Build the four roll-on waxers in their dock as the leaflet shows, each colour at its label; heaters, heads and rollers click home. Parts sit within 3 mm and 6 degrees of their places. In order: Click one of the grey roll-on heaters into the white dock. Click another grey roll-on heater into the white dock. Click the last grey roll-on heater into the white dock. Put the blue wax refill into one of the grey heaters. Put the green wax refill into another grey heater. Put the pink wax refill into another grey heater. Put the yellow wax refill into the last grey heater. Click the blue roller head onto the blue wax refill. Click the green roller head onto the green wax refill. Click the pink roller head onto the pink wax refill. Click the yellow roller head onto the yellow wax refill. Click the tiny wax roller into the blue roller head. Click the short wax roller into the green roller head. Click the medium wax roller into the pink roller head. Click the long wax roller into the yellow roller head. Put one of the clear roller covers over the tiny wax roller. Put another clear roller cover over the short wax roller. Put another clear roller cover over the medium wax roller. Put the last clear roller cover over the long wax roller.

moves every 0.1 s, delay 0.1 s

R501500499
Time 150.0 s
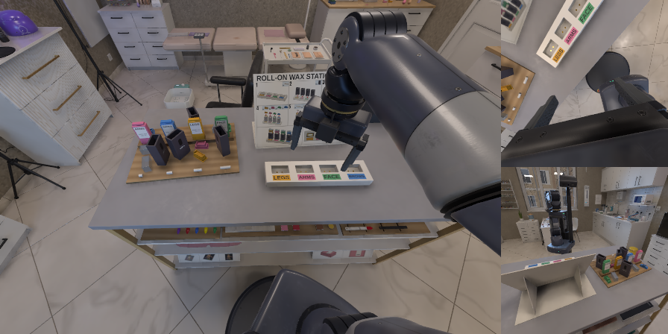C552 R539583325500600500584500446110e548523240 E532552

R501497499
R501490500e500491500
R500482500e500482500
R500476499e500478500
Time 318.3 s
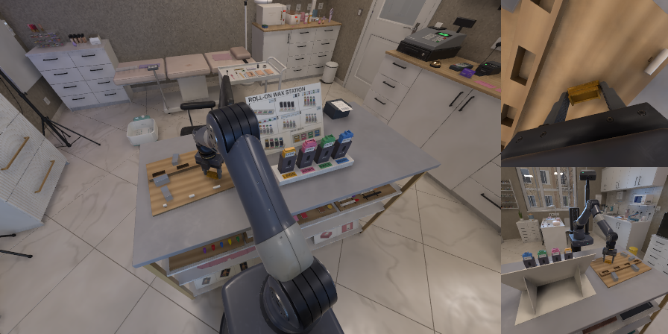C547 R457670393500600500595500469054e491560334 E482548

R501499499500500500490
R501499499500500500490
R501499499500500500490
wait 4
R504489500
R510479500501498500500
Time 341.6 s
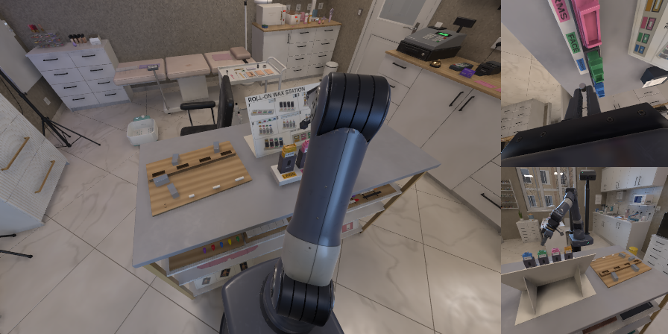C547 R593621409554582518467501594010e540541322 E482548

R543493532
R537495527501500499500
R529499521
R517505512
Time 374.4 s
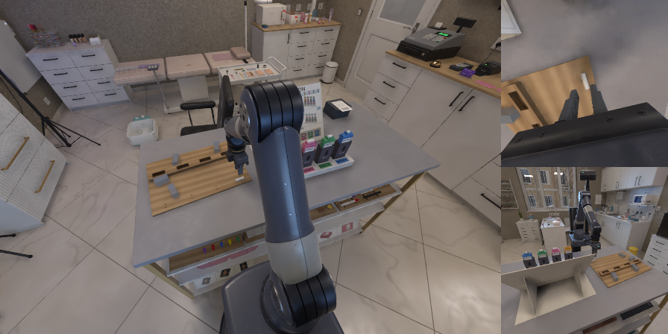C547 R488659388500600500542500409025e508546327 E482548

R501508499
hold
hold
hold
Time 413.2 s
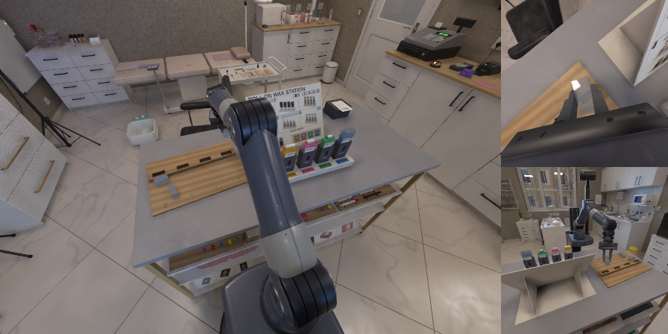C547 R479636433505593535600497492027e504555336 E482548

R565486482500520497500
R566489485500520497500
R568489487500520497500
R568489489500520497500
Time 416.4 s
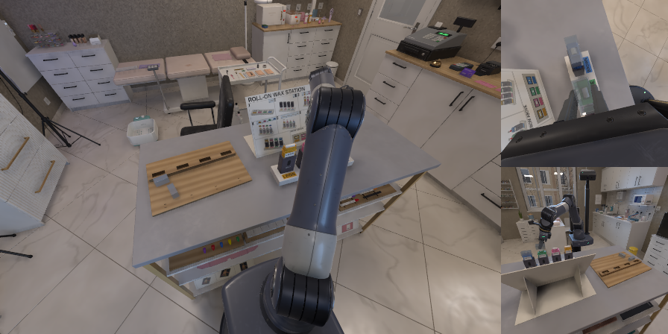C547 R587622414544590499531484406027e541551334 E482548

R500505498
R500505498
R500504499
R499505500
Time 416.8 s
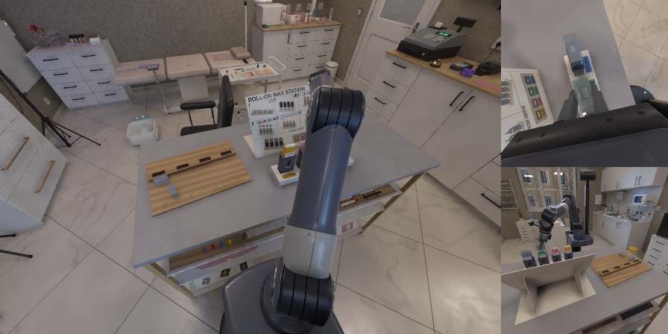C547 R587624414544590499531484406027e541551334 E482548

R499505499
R499505499
R500505499
R500505499
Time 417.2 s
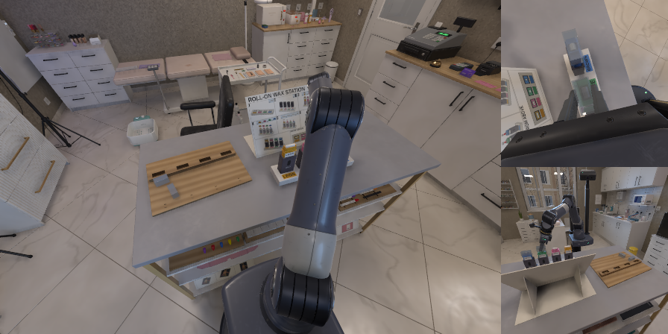C547 R587627414544590499531484406027e541552335 E482548

R500503499
R500502499
R501501499
hold
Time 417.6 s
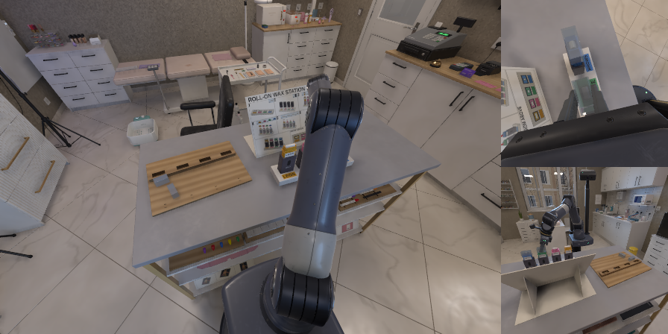C547 R587628414544590499531484406027e542552335 E482548

R502500499
hold
R501501499
R500501499501500501500
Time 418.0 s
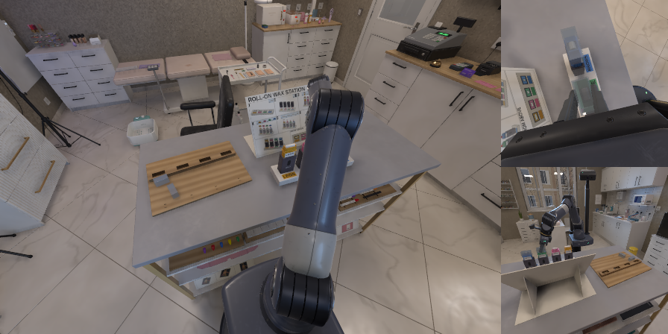C547 R587629414544590499531484406027e542552335 E482548

R500501498502500503500
R501501498505500505500
R501503498507500507500
R500504498508499507500
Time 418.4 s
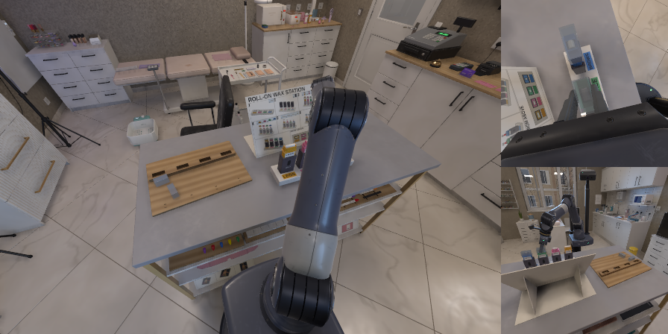C547 R587630414538592505531492405027e543550333 E482548

R500504499506499506500
R500503499503500504500
hold
hold
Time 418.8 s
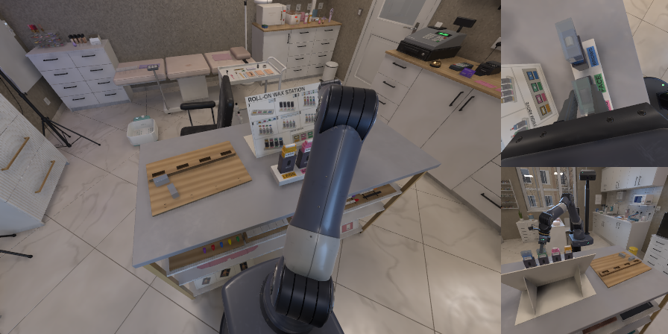C547 R587631414532594510532500405027e545549331 E482548

R500499499500500500514
hold
hold
hold
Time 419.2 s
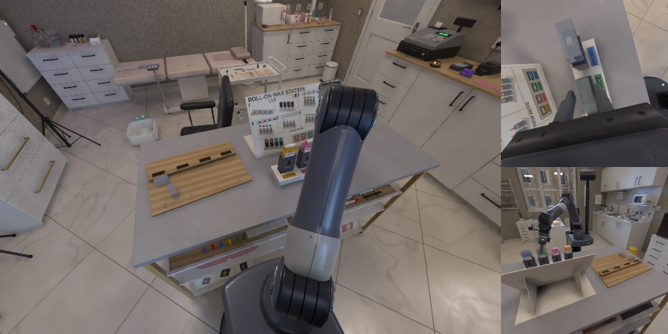C547 R588631414532594510532500405041e545549331 E482548

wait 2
R499488499500500500533
R498475497
R491465487
R481463476500499501500
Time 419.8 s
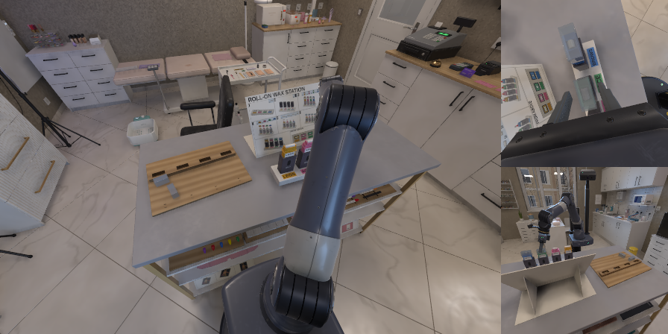C547 R587624413532594510532500405061e543545327 E482548

R465468470500498501500
R452479471499498502500
R442493475499498503500
R439505480498497504500
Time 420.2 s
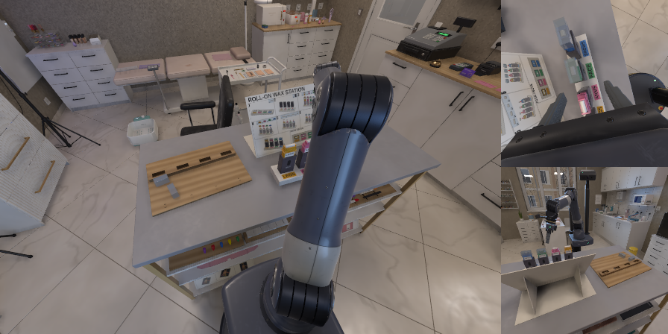C547 R570613402530595511534500406074e534535314 E482548

R437513484498497504500
R438517487498497504500
R438519488498497504500
R437519488498497504500
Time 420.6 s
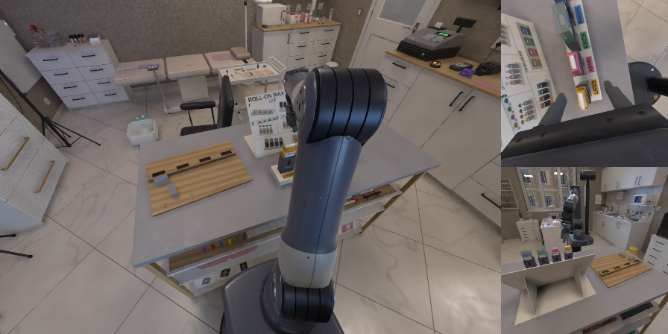C547 R543619395525596510539500408074e526533310 E482548

R439519488499497504500
R438519488499497504500
R438519488498497504500
R439519488498496504500
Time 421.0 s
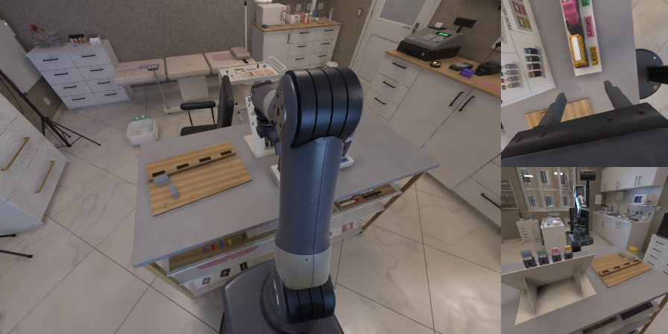C547 R516627390520598509543500410074e518533310 E482548

R439519487498496505500
R438518487498497505500
R438518487498497504500
R438518487498497504500
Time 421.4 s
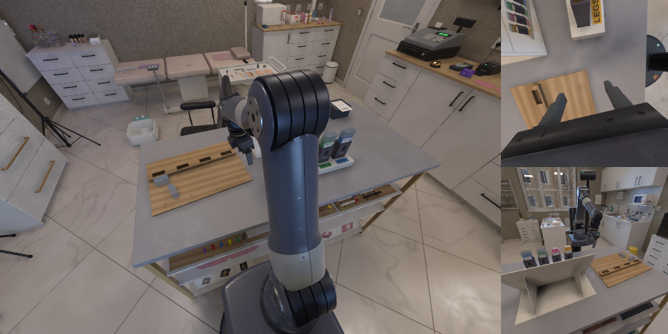C547 R489635385514599507547500412074e508536313 E482548

R439518486498497504500
R438518486498497504500
R438518487498497504500
R439517487498497504500
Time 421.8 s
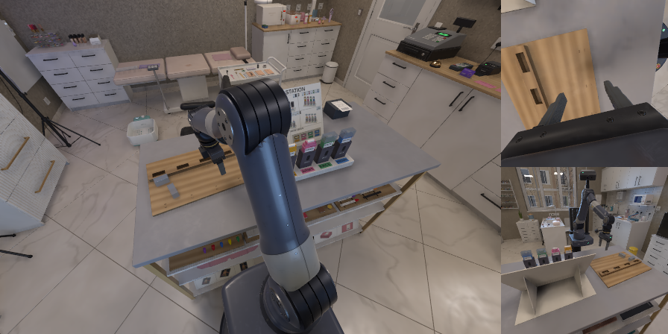C547 R459644379508600504552499414074e496542316 E482548

R439517486498496504500
R441518486498496504500
R446517487498497504500
R451516488498498504500
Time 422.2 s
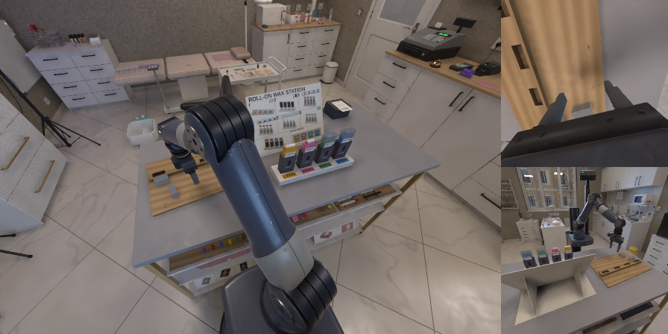C547 R433652373504600501556499417074e482551319 E482548

R460515491499498503500
R469515493499498502500
R482514496500499502500
R494512498
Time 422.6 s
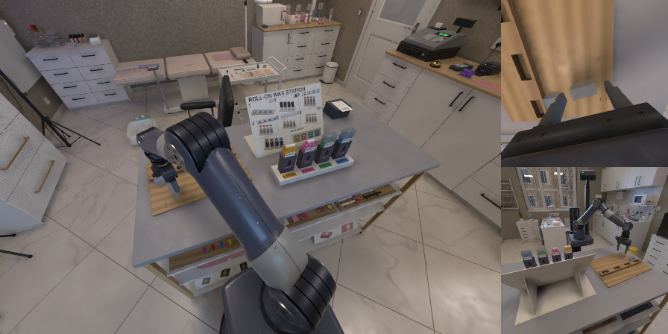C547 R419659370501600500558499418074e474559320 E482548

R500506499
hold
hold
hold
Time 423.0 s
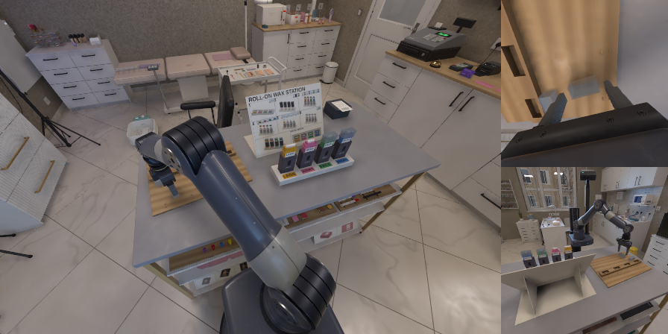C547 R419661370500600500558500418074e474560320 E482548

hold
R502499500
R503499501
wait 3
R501500499
R500502499
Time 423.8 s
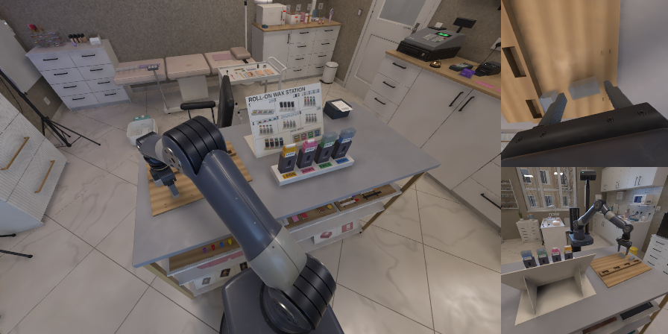C547 R419661370500600500558500418074e474560320 E482548

R499504500
R500505500500499500500
R501505500
R501504499
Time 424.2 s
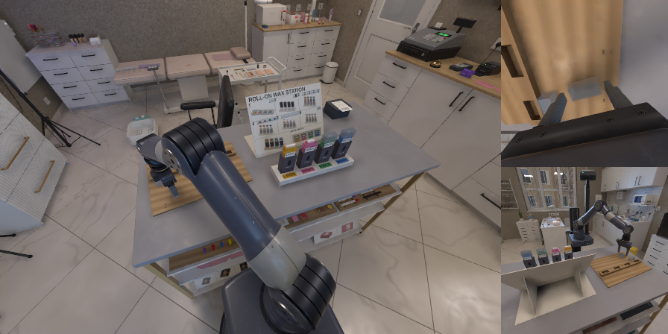C547 R419664370500600500559500419074e473561321 E482548

R501504499
R502505499
R502505500
R501505500
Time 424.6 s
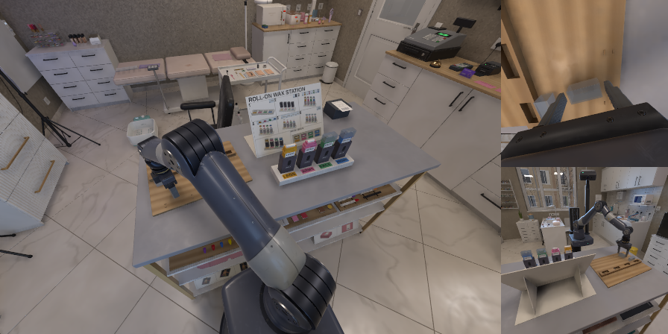C547 R419666370500600500559500419074e472562322 E482548

R501505499
R501504499
R501504500
R501504500
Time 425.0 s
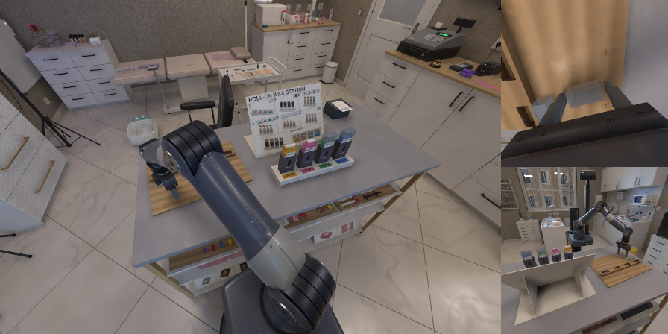C547 R419668370500600500559500419074e472563322 E482548

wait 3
R502499499500500500460
R501499499500500500460
R501499499500500500460
hold
hold
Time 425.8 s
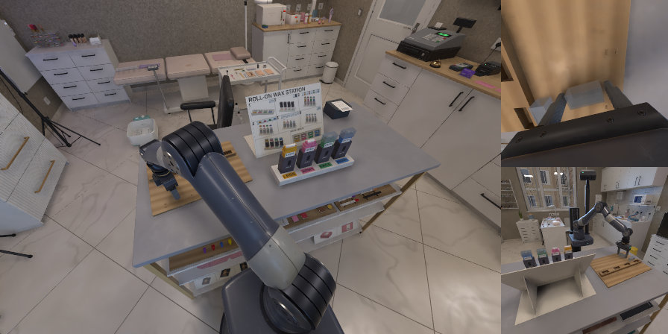C547 R419669370501600500559500419074e471564322 E482548

hold
R501499500500500501460
R501499500500500501460
R502499500500500500490
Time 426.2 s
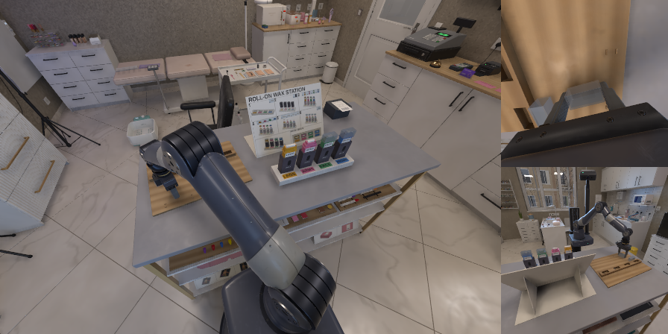C547 R419669370500600500559500419059e471564322 E482548

R502499500500500500490
R501499499500500500490
hold
hold
hold
